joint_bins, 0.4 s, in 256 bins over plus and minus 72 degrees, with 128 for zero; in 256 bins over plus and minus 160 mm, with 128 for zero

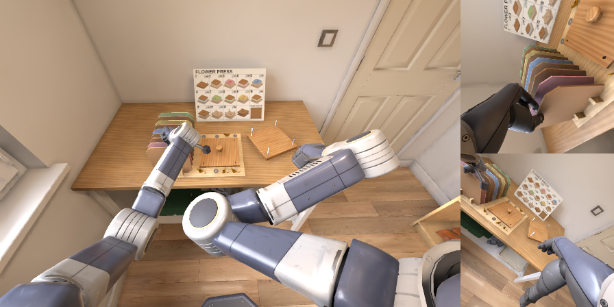R joints -46 68 81 127 -41 -98 -67, 421 -257 1105, 0 0 -100, 100 0 0, 96, tips 15 -12 123, 21 106 124, 4 106 125, -13 107 122, -28 104 102. L joints -6 49 -22 47 -30 -68 12, 693 190 980, 5 64 -76, -100 7 0, 0, tips 15 -40 124, 16 -54 125, 6 -44 67, -10 -40 59, -21 -39 54. Torso joints 701. Base. Head -6 48. Camera 113 -9 1561, 67 -8 -74, -11 -99 0

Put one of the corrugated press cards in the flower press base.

128 128 128 128 128 128 128 255 128 128 128 128 128 128 128 128 128 128 128 128 128 128 128 129 133 130 139 132 116 117 0 128 128 128 128 128 128 128 127 126 128 127 126 128 127 126 128 128 128 128 128 128
